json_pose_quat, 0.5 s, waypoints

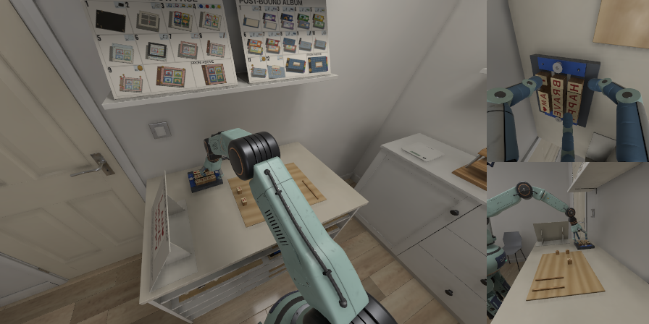R 718 84 80, 34 6 -94, -84 46 -27, 77, tips 0 -52 147, 38 22 147, -38 22 147. Base. Camera 47 177 722, 70 -29 -65, -39 -92 0
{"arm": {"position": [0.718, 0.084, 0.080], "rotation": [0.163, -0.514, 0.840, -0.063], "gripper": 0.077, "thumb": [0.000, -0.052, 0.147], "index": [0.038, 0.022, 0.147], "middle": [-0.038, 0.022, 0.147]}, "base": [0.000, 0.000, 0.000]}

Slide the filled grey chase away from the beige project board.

{"arm": {"position": [0.746, 0.033, 0.079], "rotation": [0.169, -0.238, 0.956, 0.037], "gripper": 0.040, "thumb": [0.000, -0.033, 0.147], "index": [0.024, 0.014, 0.147], "middle": [-0.020, 0.012, 0.147]}}
